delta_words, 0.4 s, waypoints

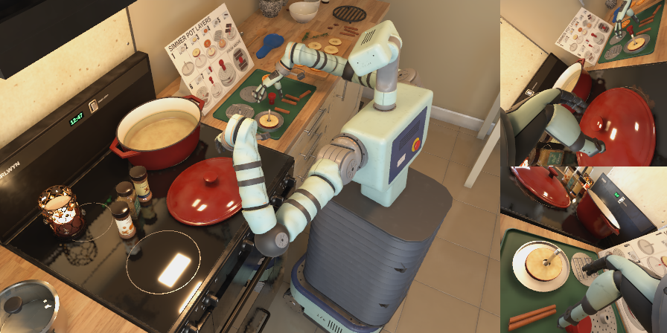R 83 1018 1375, 0 100 0, -96 0 -28, 81, tips 13 -8 104, 20 86 105, 5 88 105. L -60 890 912, 0 100 0, 54 0 -84, 62, tips 13 -2 104, 20 -77 106, 5 -76 105. Base. Camera 1996, 0 71 70, 100 -1 0

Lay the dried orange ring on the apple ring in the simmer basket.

R right 5 up 1 away 125 cw 26t499500500i500501500m500499500 L right 0t501501501i500500500m500500500 B500500500
